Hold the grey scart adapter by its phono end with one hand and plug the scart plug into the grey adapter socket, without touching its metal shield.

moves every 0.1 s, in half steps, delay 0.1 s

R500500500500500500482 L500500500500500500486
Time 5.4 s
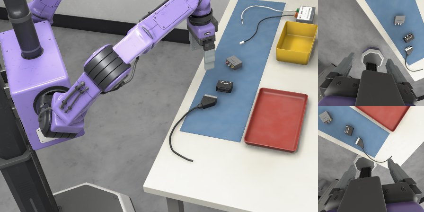C543 R510728543500600500533500406094e452683484 L494732630500600500533500406094e411682624

R500508503500496500500 L507508498501498498500
R501522508501490498500 L519520492502498494500
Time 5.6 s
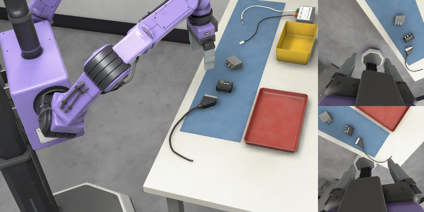C543 R510729544500600500534500406094e452684484 L495732630500600500534500406080e411682624

R503548515502480497500 L539544482506496489500
R506576525504468495500 L563570470508492483500
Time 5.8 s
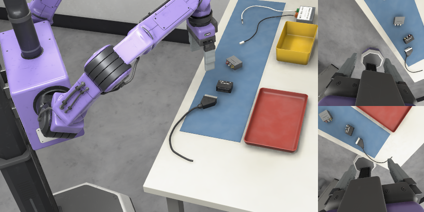C543 R510731544501600500538500407077e453684483 L497734629502600501535500406080e412683623

R507598533505458496500 L580590461510490480500
R508610536506452495500e544546486 L591602457513488477500
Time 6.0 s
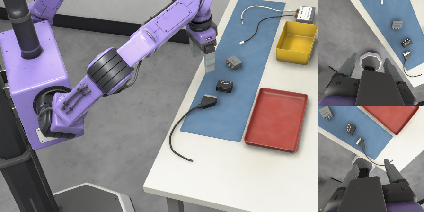C543 R511738547502600501547500412076e455687483 L502741626507600504537501407080e415685620

R508614539506450495500e545552487 L595606455514488475500e552550462
R508616539506448492500e545554491 L598608454512488474500e554558476
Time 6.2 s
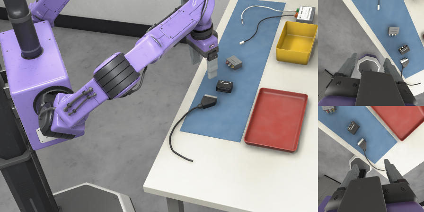C543 R512747550502600503559501419076e459691482 L510749623512599508540502409080e419689617

R507616540506448492500e544554499 L597608453514488473500e555568487
R507616540508448493500e542556502 L597606453514488473500e557580491
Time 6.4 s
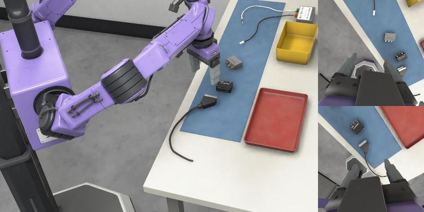C543 R512756553504600505570501428076e462695481 L517758619519598512544502410080e424694616

R507616540508450493500e541558506 L597606453514490473500e559592489
R505614539508450493500e541558509 L597604453511490473500e559608485
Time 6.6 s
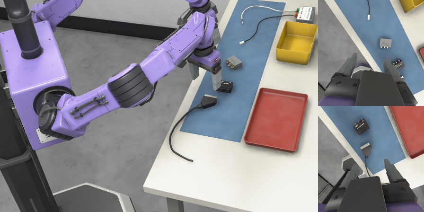C543 R513768557505600508581501441076e466699482 L527768615526595517547503412080e428701615

R504602534506456495500e535552510 L584592459509490475500e552606485
R504580528504464495500e527542511 L568574467509492479500e539596482
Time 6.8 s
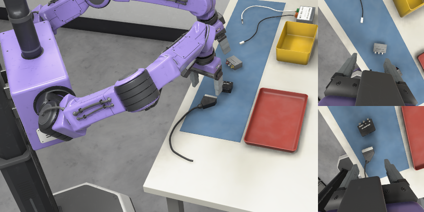C543 R514776559505599510588501452076e469704483 L533775612531593520550502413080e433710614

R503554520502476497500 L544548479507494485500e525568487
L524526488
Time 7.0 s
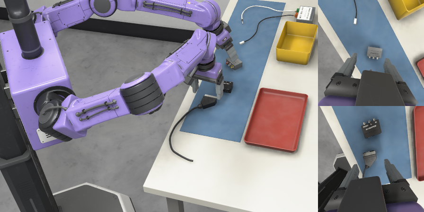C543 R514780561505599511591500458076e471706484 L537779610534591522551502414080e435717612

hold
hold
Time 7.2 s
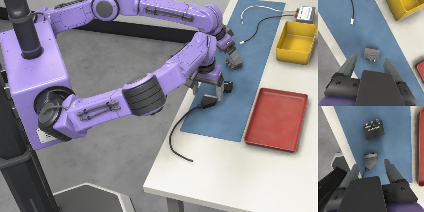C543 R514781561505599511591500459076e471707484 L537780610535591523551502414080e436719612

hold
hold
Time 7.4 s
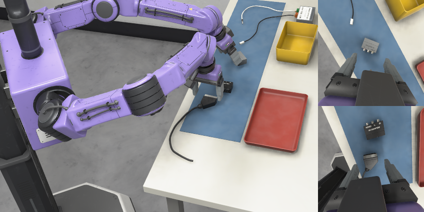C543 R514781561505599511591500459076e471707484 L538780610536591523551501414080e436719612

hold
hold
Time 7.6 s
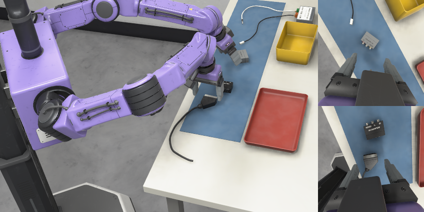C543 R514781561505599511591500459076e471707484 L538780610536591523551501414080e436719612

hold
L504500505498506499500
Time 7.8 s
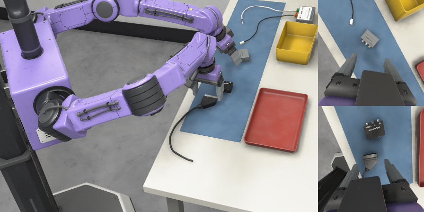C543 R514781561505599511591500459076e471707484 L538780610536591523551501414080e436719612

L508500509500512497500
R500500500501500498500 L515500519501524496500
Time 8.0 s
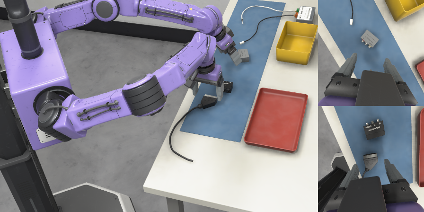C543 R514781561505599511591500459076e471707484 L538780610537590521548501412080e436718613

L522500527501534496500
L526500535502542494500
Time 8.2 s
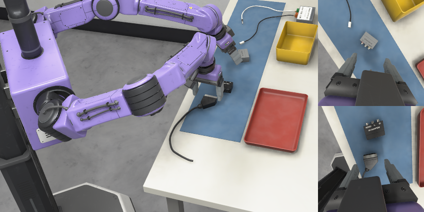C543 R514781561506599512591500459076e471707484 L540780612539590519542501409080e436718615

R500502500 L528500536500546493500
L528500536500546493500
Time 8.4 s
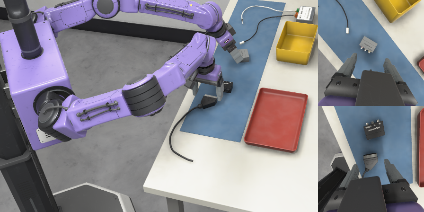C543 R514781561506599512591500459076e471707484 L542780615544589513528500404080e436718618

R498504499 L528502536500546493500
R498508499 L524508531500542493500
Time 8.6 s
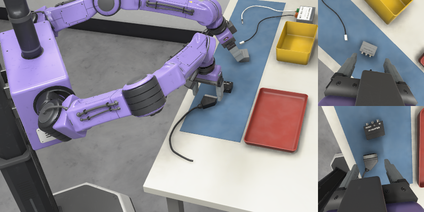C543 R514782561506599512591500459076e471707483 L545780618546588507515500401080e436720622

R498518499 L519518527502534494500
R500532500 L514534518501524496500
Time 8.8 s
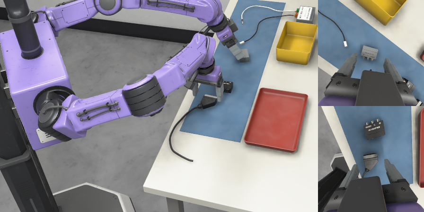C543 R514782561506599512591500459076e471708483 L546781620548588504508500400080e436722625

R500544500 L508544509
R500546500 L505546504
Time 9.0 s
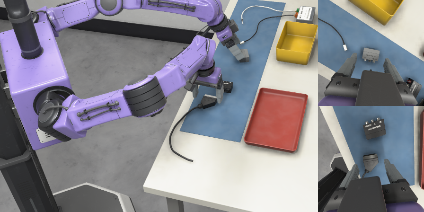C543 R514787561506599512591500459076e472709484 L547785621549587501502500400080e437724626

R501538498 L502536501
R500524500 L500522500
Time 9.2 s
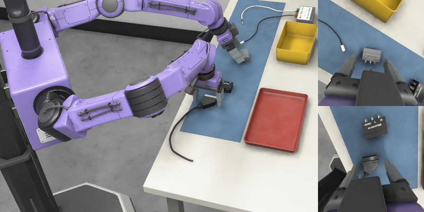C543 R514789561506599512591500459076e472710484 L547788621549587501502500400080e437726626

R500510500
hold
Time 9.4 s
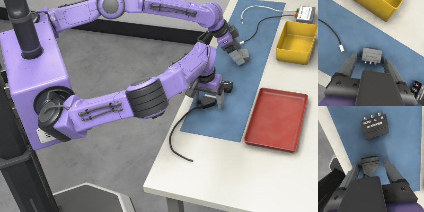C543 R514790561506599512591500459076e473710485 L547789621549587501502500400080e437727626

hold
hold
R500500500500500500460 L500500500500500500460
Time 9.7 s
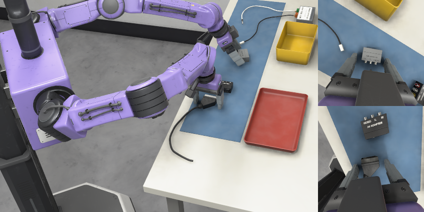C543 R514791561506599512591500459076e473710485 L547789621549587501502500400080e437727626

R500500500500500500460 L500500500500500500460
R500500500500500500460 L500500500500500500460
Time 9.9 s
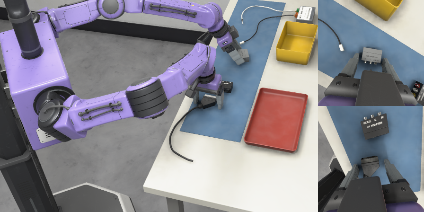C543 R514791561506599512591500459076e473710485 L547789621549587501502500400051e437727626

L499500502500500500490
L500500500500500500490
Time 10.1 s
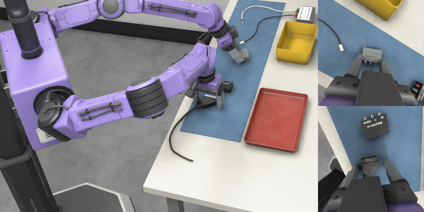C543 R514791561506599512591500459046e473710484 L547789621549587501502500400051e437727626

R500500500500500500460 L500500500500500500490
R498500499500500500490
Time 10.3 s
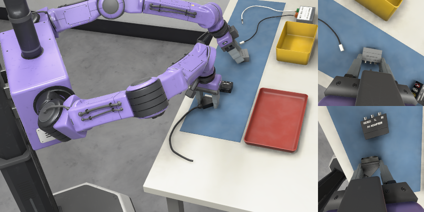C543 R514791561506599512591500459046e473710485 L547789621549587501502500400051e437727626

R498500499500500500490
R498500499500500500490
R500500500
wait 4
R500494500 L500496500
R500482500e501486498 L500482500e499484502
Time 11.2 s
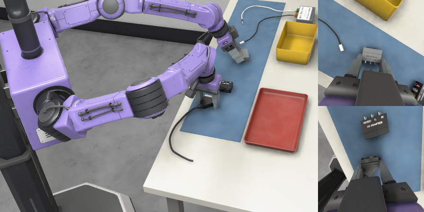C543 R514791561506599512591500459046e473710484 L547789621549587501502500400051e437727626

R500464500e501468498 L500464500e499466502
R499444502e500452497 L499444502e499448502
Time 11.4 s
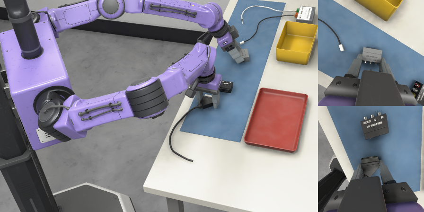C543 R514788561506599512591500459046e473708484 L547787621549587501502500400051e437725626

R497434500e498444499 L497434500e500442500
R498438499e498444499 L499438502e500444500
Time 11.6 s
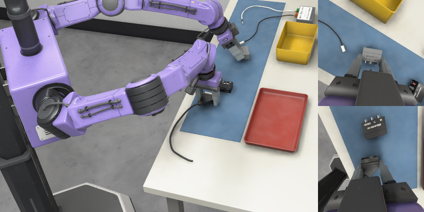C543 R514783561506599512591500459046e473704484 L547782621549587501502500400051e437720626

R500442500e500446500 L500442500e500446500
R500448500e500446500 L500446500e500446500
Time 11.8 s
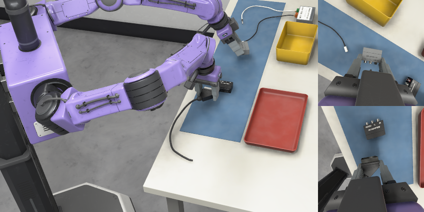C543 R514780561506599512591500459046e472700484 L547778621549587501502500400051e437716626

R500456500e502450501 L500456500e500452500
R500472500e502464501 Le500466500
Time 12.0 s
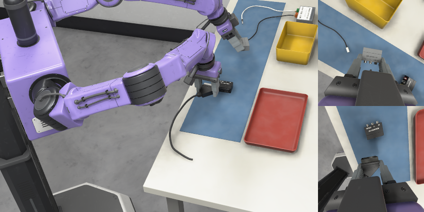C543 R514775561506599512591500459046e472696484 L547773621549587501502500400051e437712626

Re503480500
L500496500
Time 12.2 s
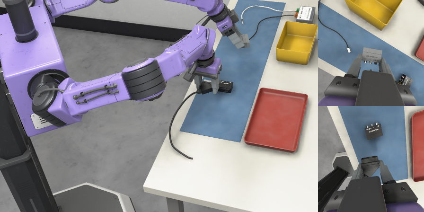C543 R514773561506599512591500459046e473693484 L547772621549587501502500400051e437710626

hold
hold
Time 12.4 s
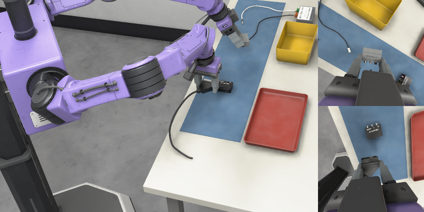C543 R514773561506599512591500459046e473693484 L547772621549587501502500400051e437709626

hold
hold
Re491472515
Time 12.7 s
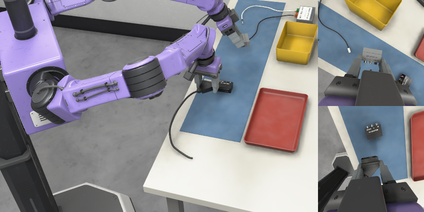C543 R514773561506599512591500459046e473693484 L547772621549587501502500400051e437709626

Re480446533
Re469426550
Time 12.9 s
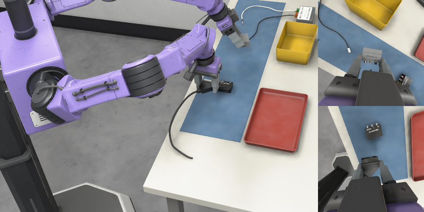C543 R514773561505599512591500459046e472690486 L547772621549587501502500400051e437709626

Re464422560
Re459426567
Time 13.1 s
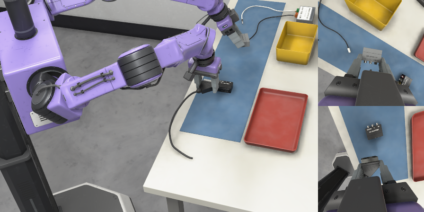C543 R514773561505599512591500459046e469684491 L547772621549587501502500400051e437709626

Re457432573
Re454440576
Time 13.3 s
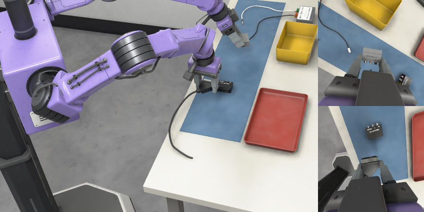C543 R514773561505599512591500459046e466679496 L547772621549587501502500400051e437709626

R501498498e455448579
Re453456580
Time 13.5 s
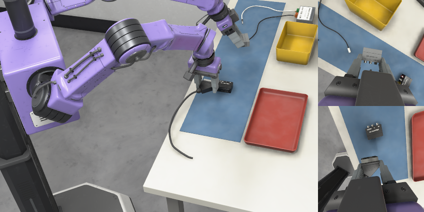C543 R514773561505599512591500459046e463674502 L547772621549587501502500400051e437709626

R501498498500500497500e456466574
R503496500501498496500e464474553 L498500499496502502500
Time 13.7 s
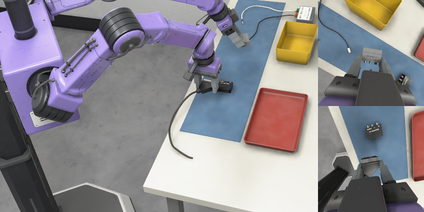C543 R514773561506599512591499459046e459671508 L547772621549587501502500400051e437709626

R504496498501494488500e474480528 L498498496490504503500
R504494498503490480500 L494496488482508507500
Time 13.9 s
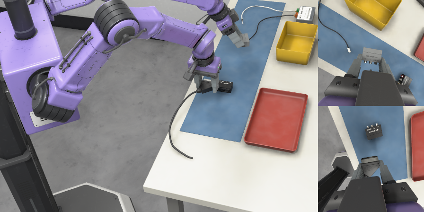C543 R514773561508599512592498460046e457669512 L547772621548588499501498400051e437710626

R508492496505486471500 L486492479475512509500
R508486493508482463500 L476488466469514511500
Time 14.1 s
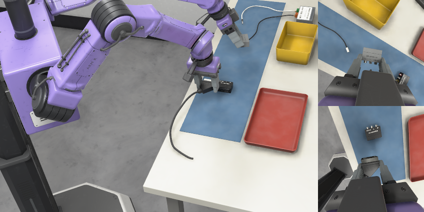C543 R515773561514598514592492463046e455667512 L546772619546588493499493400051e437711627

R509480492509478459500 L467484454466516512500
R509476489510478457500 L460478447466516512500
